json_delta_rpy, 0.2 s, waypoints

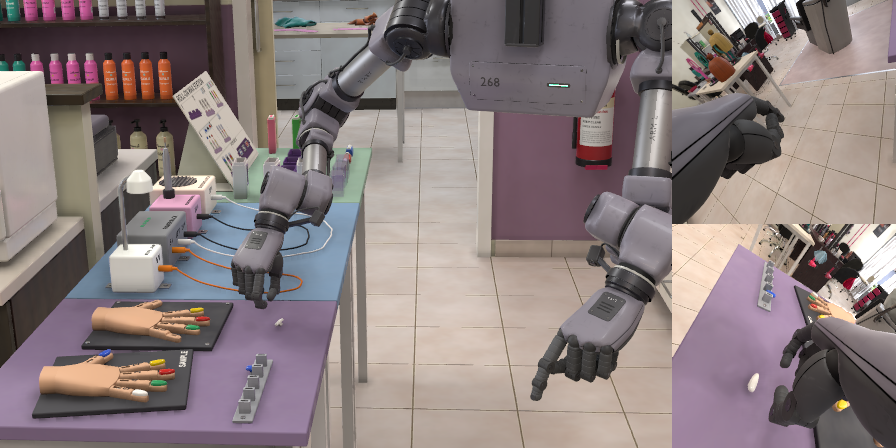R 315 -414 40, 1 0 -100, 100 -2 1, 12, tips 15 27 109, 23 65 110, 5 44 74, -11 40 66, -27 37 59. L 598 211 124, 4 -12 -99, -91 41 -9, 0, tips 27 -83 88, 26 -110 121, 5 -41 64, -11 -37 59, -27 -37 55. Base. Camera 1826 457 739, -86 -41 -30, -42 91 -2

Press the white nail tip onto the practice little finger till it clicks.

{"right": {"position": {"x": -2.5, "y": 3.8, "z": 0.3}, "rotation": {"roll": 0.1, "pitch": -0.3, "yaw": -16.0}, "grip": 0.14, "thumb": {"thumb_x": 0.0, "thumb_y": -0.7, "thumb_z": -0.5}, "index": {"index_x": 0.0, "index_y": -1.8, "index_z": -1.5}, "middle": {"middle_x": 0.0, "middle_y": 0.0, "middle_z": 0.1}, "ring": {"ring_x": 0.0, "ring_y": 0.1, "ring_z": -0.2}, "little": {"little_x": -0.3, "little_y": 0.0, "little_z": -0.5}}, "left": {"position": {"x": -0.3, "y": 0.3, "z": 0.4}, "thumb": {"thumb_x": 0.1, "thumb_y": 0.2, "thumb_z": 0.0}, "index": {"index_x": 0.2, "index_y": -0.5, "index_z": 0.2}, "middle": {"middle_x": 0.0, "middle_y": 0.6, "middle_z": 0.4}, "ring": {"ring_x": 0.1, "ring_y": 0.0, "ring_z": -0.1}, "little": {"little_x": 0.3, "little_y": -0.1, "little_z": -0.1}}}
